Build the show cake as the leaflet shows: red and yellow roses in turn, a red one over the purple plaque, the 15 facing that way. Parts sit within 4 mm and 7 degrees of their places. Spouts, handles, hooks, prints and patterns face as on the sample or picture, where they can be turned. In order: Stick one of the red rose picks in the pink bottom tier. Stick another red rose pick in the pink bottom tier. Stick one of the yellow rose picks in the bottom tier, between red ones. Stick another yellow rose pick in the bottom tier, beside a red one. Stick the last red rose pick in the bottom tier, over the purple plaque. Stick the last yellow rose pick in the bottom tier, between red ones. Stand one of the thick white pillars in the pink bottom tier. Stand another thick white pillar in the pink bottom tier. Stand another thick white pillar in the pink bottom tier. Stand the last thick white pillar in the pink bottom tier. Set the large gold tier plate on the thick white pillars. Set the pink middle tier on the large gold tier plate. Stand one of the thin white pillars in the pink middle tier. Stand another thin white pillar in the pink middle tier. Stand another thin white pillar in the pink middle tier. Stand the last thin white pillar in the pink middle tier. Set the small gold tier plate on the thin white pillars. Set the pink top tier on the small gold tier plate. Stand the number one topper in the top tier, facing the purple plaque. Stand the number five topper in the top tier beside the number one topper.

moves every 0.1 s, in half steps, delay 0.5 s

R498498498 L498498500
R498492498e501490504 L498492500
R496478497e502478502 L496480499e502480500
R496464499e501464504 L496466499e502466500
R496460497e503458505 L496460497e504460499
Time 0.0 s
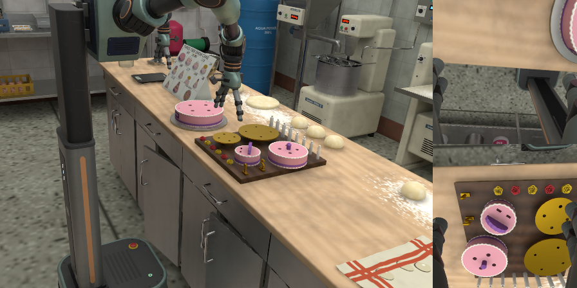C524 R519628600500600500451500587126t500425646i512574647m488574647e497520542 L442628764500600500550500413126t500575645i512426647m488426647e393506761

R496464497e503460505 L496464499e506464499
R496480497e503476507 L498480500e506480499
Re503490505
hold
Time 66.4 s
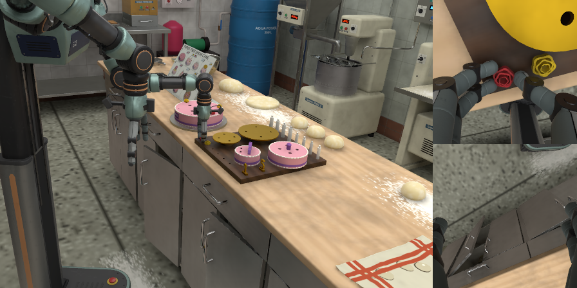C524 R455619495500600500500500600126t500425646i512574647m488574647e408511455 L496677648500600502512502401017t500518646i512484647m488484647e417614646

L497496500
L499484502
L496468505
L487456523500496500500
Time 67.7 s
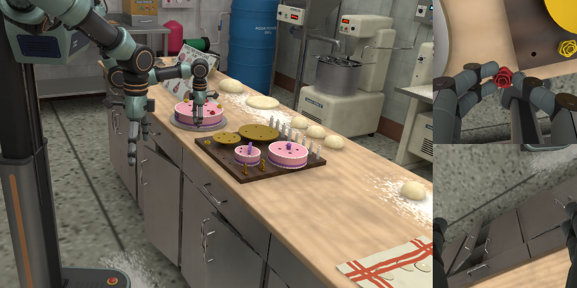C524 R456619495500600500500500600126t500425646i512574647m488574647e408511455 L490664661500600502520502402013t500516645i512486646m488485646e411616658

L455482592500486500500
L456488587500486500500
L459496580502488501500
L464504571502488501500
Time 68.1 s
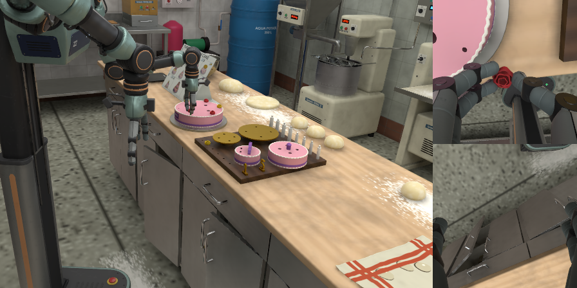C524 R456619495500600500500500600126t500425646i512574647m488574647e408511455 L480657681500600503530503405013t500516645i512486646m488485646e402611679

L475514549500492500500
L485520526500496500500
L492514511
hold
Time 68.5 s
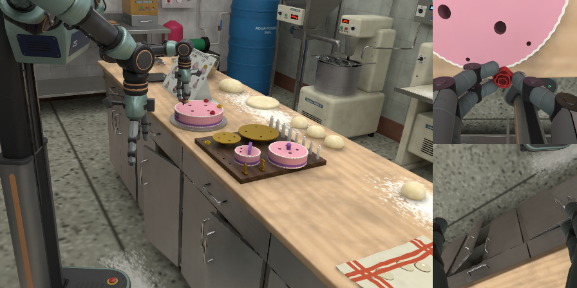C524 R456619495500600500500500600126t500425646i512574647m488574647e408511455 L471653701499600503541503409013t500516645i512486646m488485646e392598700

hold
hold
L497498500
hold
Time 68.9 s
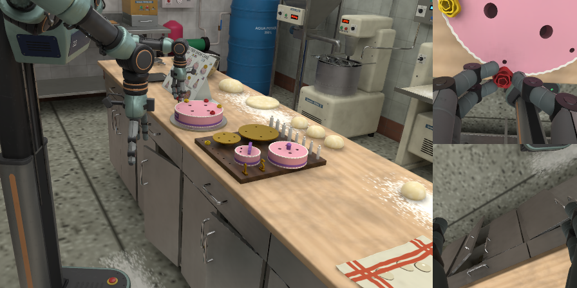C524 R455619495500600500500500600126t500425646i512574647m488574647e408511455 L465656712498600503546504411013t500516645i512486646m488485646e387590708

L498504499500498500500
L500514497
L501522496
L500526497
L498526499
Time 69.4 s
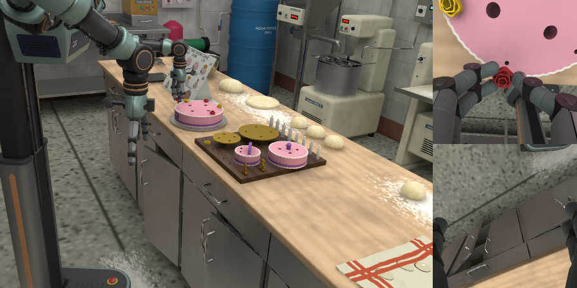C524 R456619495500600500500500600126t500425646i512574647m488574647e408511455 L465656712498600503546504411013t500516645i512486646m488485646e387590708

L497520500
L498510499
hold
L497500500
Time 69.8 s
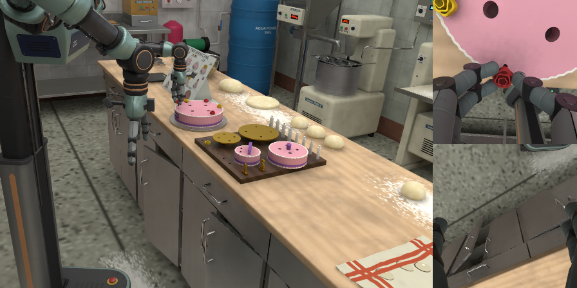C524 R456619495500600500500500600126t500425646i512574647m488574647e408511455 L466660712498600503547504412013t500516645i512486646m488485646e388593706

hold
hold
L497504500
L497510500
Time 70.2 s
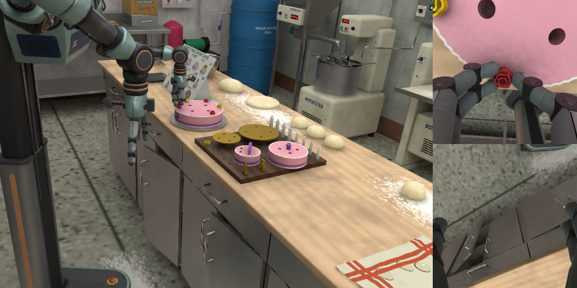C524 R456619495500600500500500600126t500425646i512574647m488574647e408511455 L466664712498600503547504412013t500516645i512486646m488485646e388596703

L497512500
L497512500
hold
hold
hold
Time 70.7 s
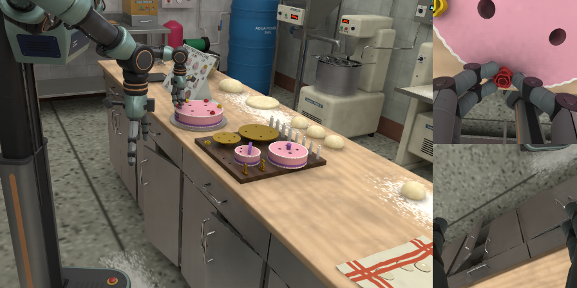C524 R456619495500600500500500600126t500425646i512574647m488574647e408511455 L466664712498600503547504412013t500516645i512486646m488485646e388596703

Li500516494m500517493
Lt500484494i500513495m500515494
L494506501t500493498i500506498m500506498
L494502501t500501500i500499500m500499500
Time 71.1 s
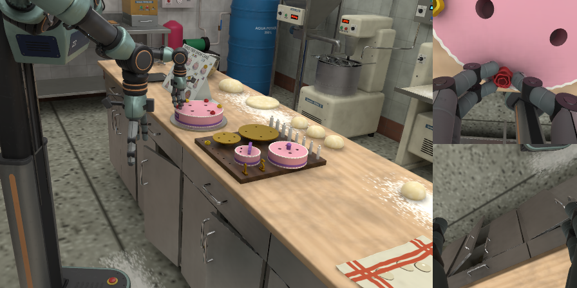C524 R455619495500600500500500600126t500425646i512574647m488574647e408511455 L466665712499600503547504412013t500515644i512485646m488485646e388597702

Lt500502500i500498500m500498500
Lt500503500i500497500m500497500
Lt500504500i500497500m500497500
L494500501i500497500m500497500
L494488501
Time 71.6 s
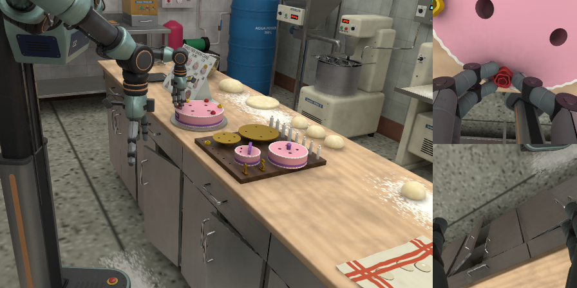C524 R455619495500600500500500600126t500425646i512574647m488574647e408511455 L466665712499600503547503412014t500515644i512485646m488484646e388597702

L497472498t500503501i500499500
L506460482t500501500i500499500m500499500
L518456461t500501501i500499500
L529464436m500499500
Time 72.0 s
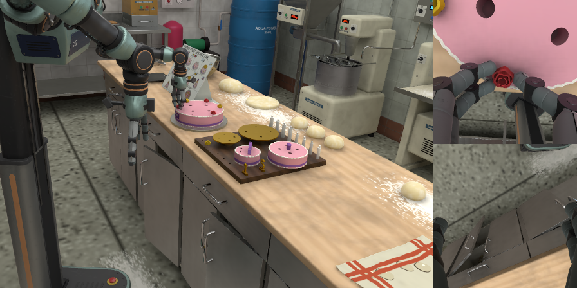C524 R456619495500600500500500600126t500425646i512574647m488574647e408511455 L466665712498600503547504412019t500518644i512482646m488482646e388597702

L537474418t500501501i500499500
L544484410498500499500
L545490408t500501500
L541496410
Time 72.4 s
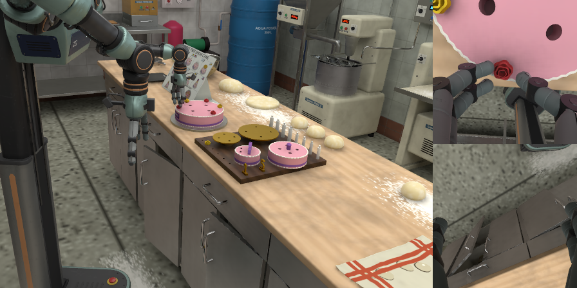C524 R456619495500600500500500600126t500425646i512574647m488574647e408511455 L466660710498600503547504412024t500521645i512480646m488479647e388595704

L542498409
L541502413
L542506412
L541510410498498499500
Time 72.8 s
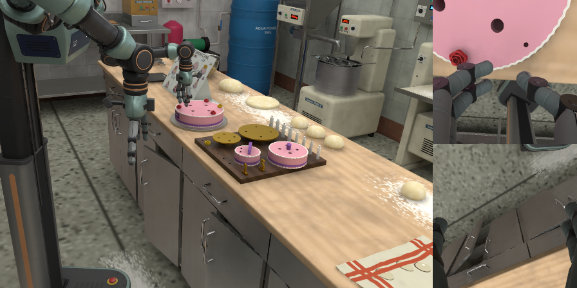C524 R456619495500600500500500600126t500425646i512574647m488574647e408511455 L474655694499600503547503412026t500522645i512479646m488479647e396604693

L542512412
L541516413
L540520415
L535524424
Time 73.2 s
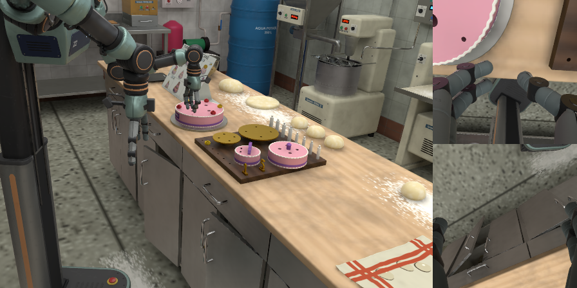C524 R456619495500600500500500600126t500425646i512574647m488574647e408511455 L484655674498600503547503412027t500523645i512479646m488479647e407613672

L531528436
L521528456
L510526477
L503518492
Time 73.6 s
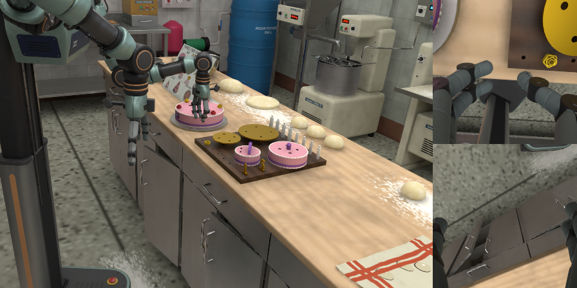C524 R456619495500600500500500600126t500425646i512574647m488574647e408511455 L494658654499600502548502412027t500523645i512479646m488479647e417614652

L498506499
hold
hold
L498510503498502499500
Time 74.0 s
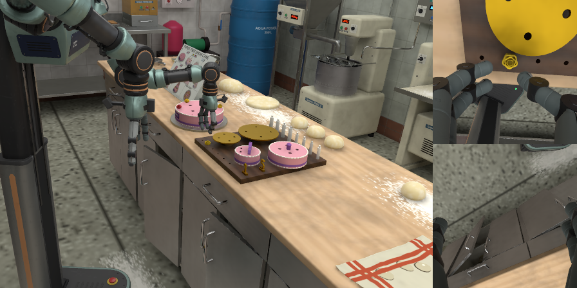C524 R456619495500600500500500600126t500425646i512574647m488574647e408511455 L501664640498600502548503412027t500523645i512479646m488479647e423611640

L498526503
L498536503
L498538503
L499532502
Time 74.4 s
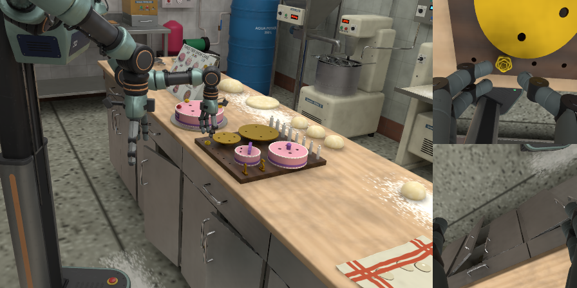C524 R456619495500600500500500600126t500425646i512574647m488574647e408511455 L502667638499600502548502412027t500523645i512479646m488479647e423611639

L499522502
L497510500
hold
hold
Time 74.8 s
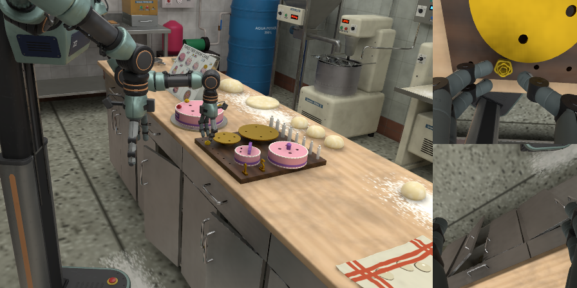C524 R456619495500600500500500600126t500425646i512574647m488574647e408511455 L502672638499600502547502412027t500523645i512479646m488479647e423611639

hold
Lt500496500i500504500m500504500
Li500505500m500505500
Lt500495500m500505500
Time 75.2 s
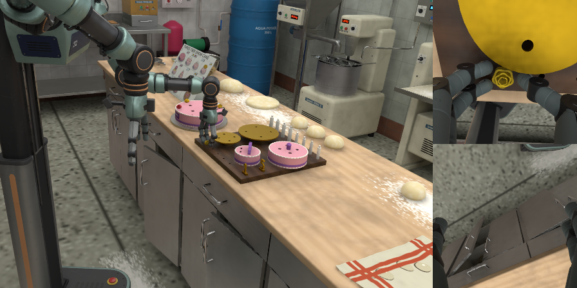C524 R456619495500600500500500600126t500425646i512574647m488574647e408511455 L502677638499600502547502412027t500522645i512479646m488479647e423611640

Lt500495500i500505500m500505500
L498500503i500505500m500505500
Lt500499500i500501500m500501500
Lt500492497i500506498m500506498
Lt500484493i500511495m500512495
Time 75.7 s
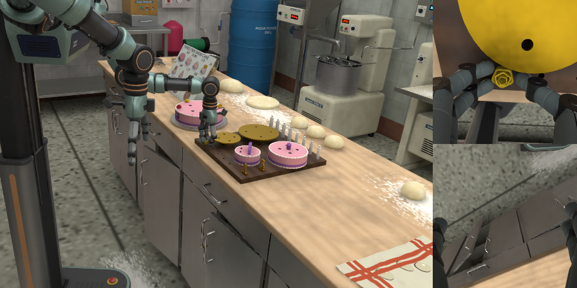C524 R456619495500600500500500600126t500425646i512574647m488574647e408511455 L502677638499600501547502412022t500520645i512481647m488481647e423611639

Lt500479490i500516493m500516493
hold
Lt500480491i500516494m500516494
hold
L499496502
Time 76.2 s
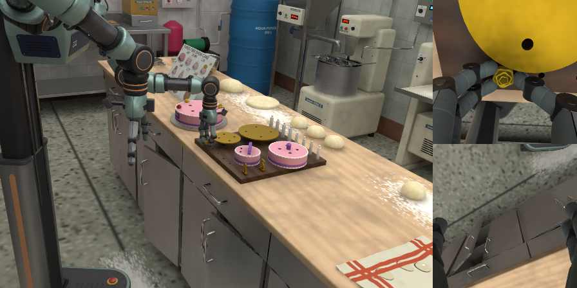C524 R455619495500600500500500600126t500425646i512574647m488574647e408511455 L502677638499600501547501412017t500518646i512484647m488484647e423611640

L499484502
L496468505
L490458523
L482452544
L473450565
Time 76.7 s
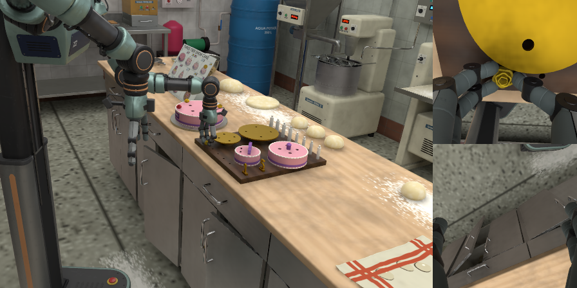C524 R456619495500600500500500600126t500425646i512574647m488574647e408511455 L502677638499600502547502412014t500516645i512485646m488485646e423611640

L469454580
L468458589502500501500
L466462590
L466466590
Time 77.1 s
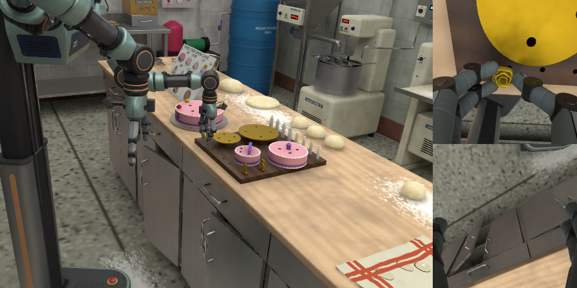C524 R456619495500600500500500600126t500425646i512574647m488574647e408511455 L501670641499600502547502412014t500516645i512485646m488485646e422612641

L465470592
L466474595502500501500
L465480592
L467488586
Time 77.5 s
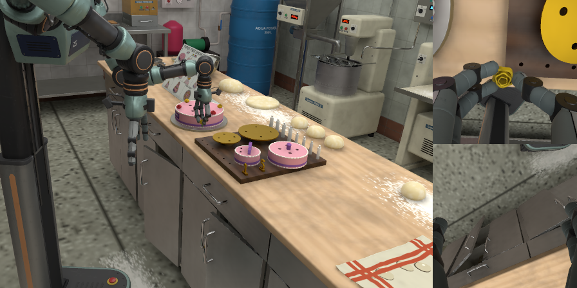C524 R456619495500600500500500600126t500425646i512574647m488574647e408511455 L494660659499600502547502412014t500516645i512485646m488485646e417614653

L471498574
L481510548
L489518527
L496512512
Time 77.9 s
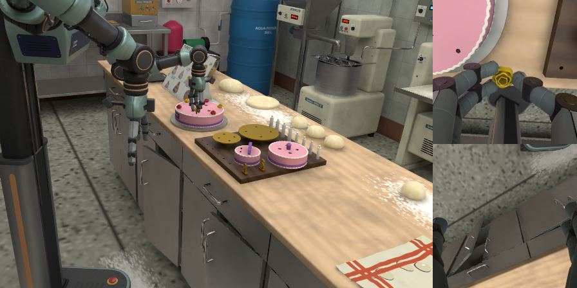C524 R456619495500600500500500600126t500425646i512574647m488574647e408511455 L487654679499600503547503412014t500516645i512485646m488485646e411611672

hold
hold
hold
hold
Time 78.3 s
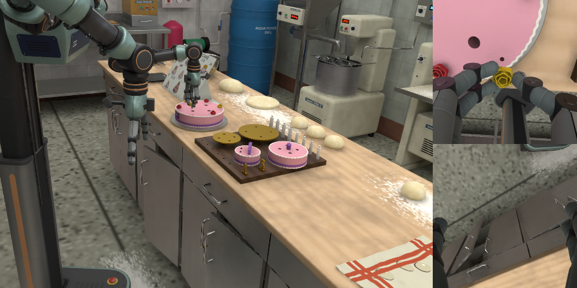C524 R455619495500600500500500600126t500425646i512574647m488574647e408511455 L482655693499600503547503412014t500516645i512485646m488485646e404606686

hold
L497510500
L498522499
L500526500
L500526500
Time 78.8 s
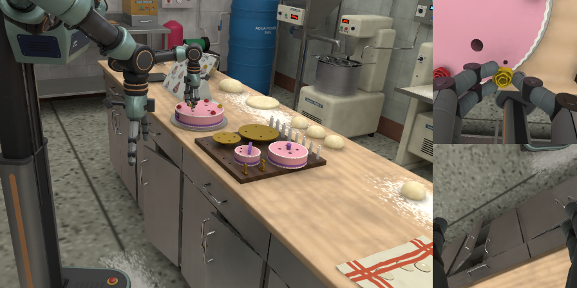C524 R456619495500600500500500600126t500425646i512574647m488574647e408511455 L482656693499600503547503412014t500516645i512485646m488485646e404606687

L498522499
L497514500
L497506500
L497502500
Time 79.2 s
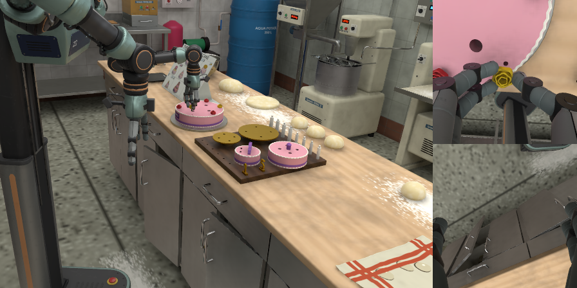C524 R456619495500600500500500600126t500425646i512574647m488574647e408511455 L482659693499600503547503412014t500516645i512485646m488485646e404607686

hold
hold
L497504500t500481492i500516493m500517493
L497510500
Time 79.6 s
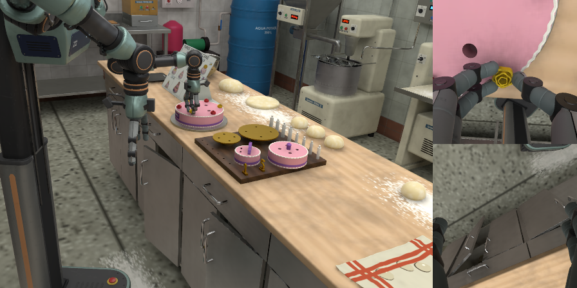C524 R456619495500600500500500600126t500425646i512574647m488574647e408511455 L482663693499600503547503412014t500516645i512485646m488485646e404608684

L497512500
L497512500
hold
hold
hold
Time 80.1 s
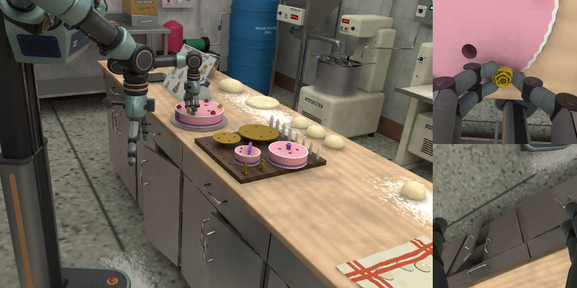C524 R456619495500600500500500600126t500425646i512574647m488574647e408511455 L482664693499600503547503412014t500516645i512485646m488485646e404608684

hold
hold
L496506499t500483493i500515494m500515494
L496502499t500492498i500507498m500507498
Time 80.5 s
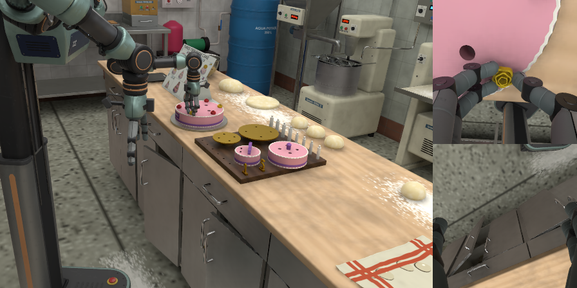C524 R455619495500600500500500600126t500425646i512574647m488574647e408511455 L482665693499600503547503412013t500516645i512485646m488485646e404608684

Lt500501500i500499500m500499500
Lt500502500i500498500m500498500
hold
L497500498
L497486498t500501500
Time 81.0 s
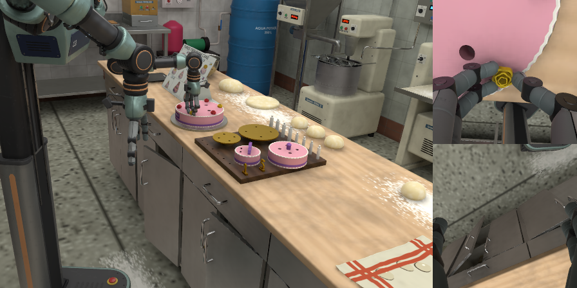C524 R455619495500600500500500600126t500425646i512574647m488574647e408511455 L483665694499600503547503412013t500516645i512485646m488485646e404608684

L496470502t500501500
L495458524
L492456547i500499500m500499500
L490468573498498499500t500501501
L486482590
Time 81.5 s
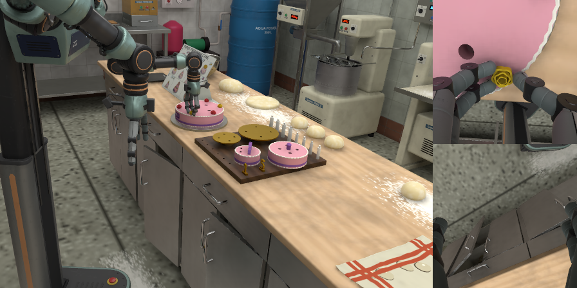C524 R456619495500600500500500600126t500425646i512574647m488574647e408511455 L482665693499600503547503412018t500518645i512482647m488483647e404608684

L485492599497498500500m500499500
L486496600
L488498599498498499500
L487500596500498497500
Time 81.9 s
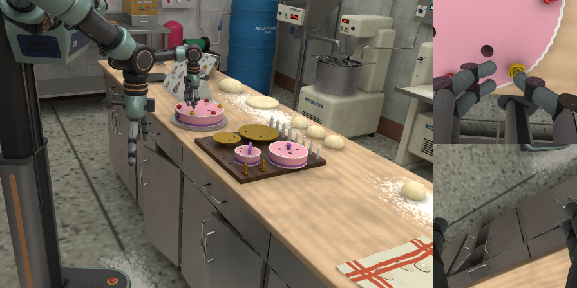C524 R456619495500600500500500600126t500425646i512574647m488574647e408511455 L482657700499600503547503412019t500518645i512482646m488482647e403605689

L485502592t500501500
L487500586
L489500570500498500500
L492500550
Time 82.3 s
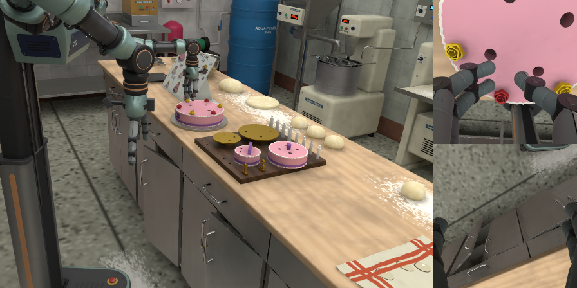C524 R456619495500600500500500600126t500425646i512574647m488574647e408511455 L479656722499600501549502413021t500519646i512482647m488482647e402595700

L495498526
L497498508501500498500
hold
hold
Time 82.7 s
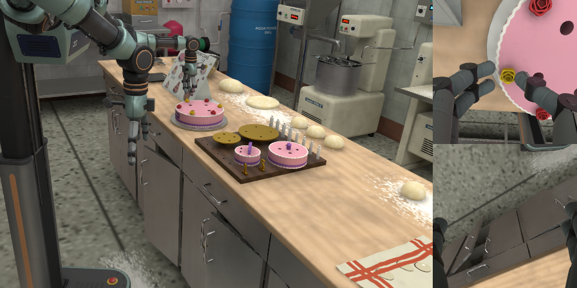C524 R456619495500600500500500600126t500425646i512574647m488574647e408511455 L476656742500600500550500413021t500520646i512482647m488481647e406589705

hold
hold
hold
L498498496
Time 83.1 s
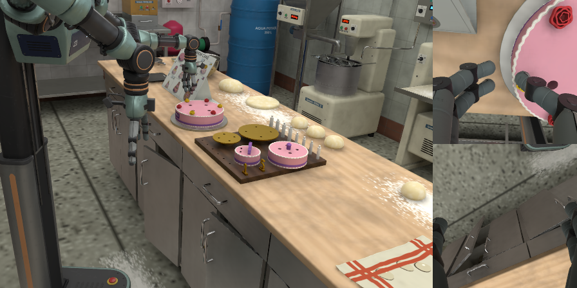C524 R456619495500600500500500600126t500425646i512574647m488574647e408511455 L476657747500600500550500414022t500520646i512482647m488481647e409587705

hold
hold
hold
B501501497
B503505487
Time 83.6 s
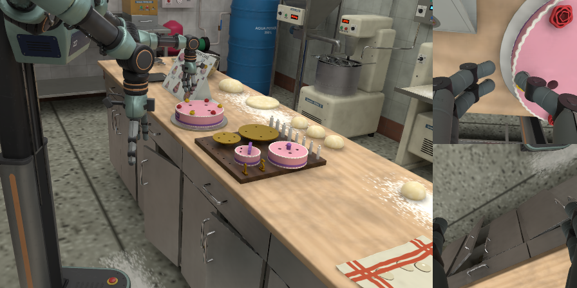C524 R456619495500600500500500600126t500425646i512574647m488574647e408511455 L476657747500600500550500414022t500520646i512482647m488481647e408587705

B507511473
B511518459
B514522449
B517525439
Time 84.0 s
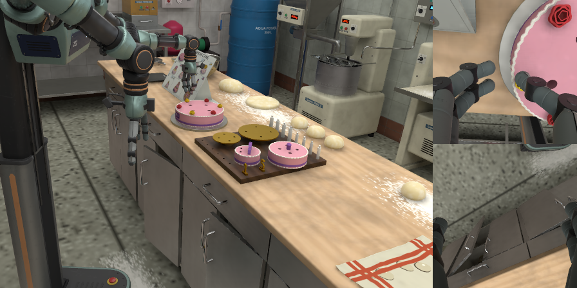C524 R455619495500600500500500600126t500425646i512574647m488574647e408511455 L476656746500600500550500414022t500520646i512482647m488481647e408587705

B519527433
B520530427
B520530426
B520529427
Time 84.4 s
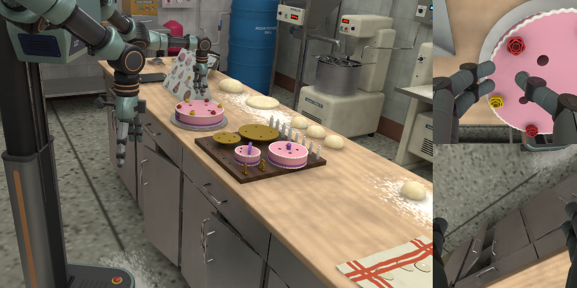C524 R450619492500600500509500600126t500425646i512574647m488574647e401511457 L494656740501600500542500409022t500520646i512482647m488481647e420587706

L496496501 B519527433
B516523442
B513519452
L494494497 B510515463
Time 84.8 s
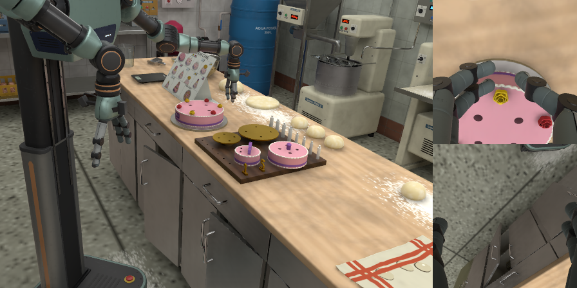C524 R438619489500600500530500595126t500425646i512574647m488574647e383511464 L533657723500600500522500402022t500520646i512481647m488481647e452587704

B506509477
B502503491
hold
hold
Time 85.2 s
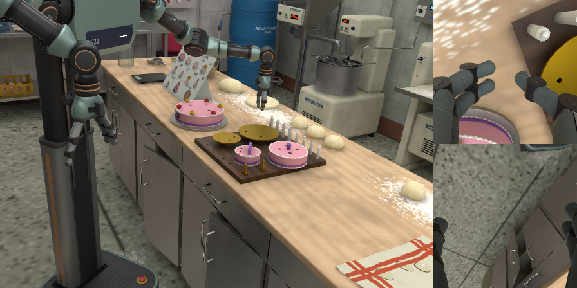C524 R427619488500600500548500588126t500425646i512574647m488574647e366511474 L565657698500600500503500400022t500520646i512482647m488481647e483587696

hold
hold
hold
hold
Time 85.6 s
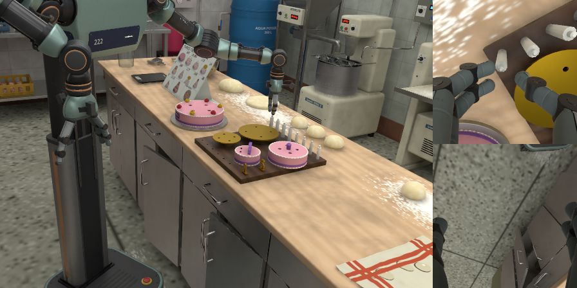C524 R423619488500600500553500585126t500425646i512574647m488574647e360511479 L573657690500600500497500400022t500520646i512482647m488481647e494587691

hold
hold
L498508502
L502522504
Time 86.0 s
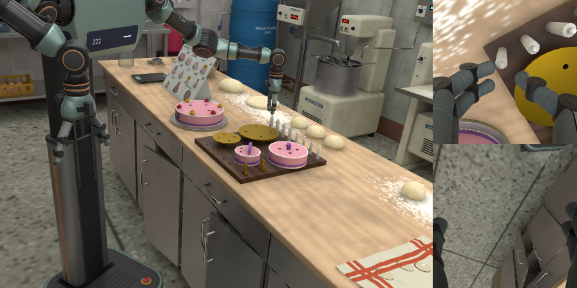C524 R422619488500600500553500585126t500425646i512574647m488574647e361511479 L573656690500600500497500400022t500520646i512482647m488481647e494587691

L504532502
L502538502
L500532500
L496524500
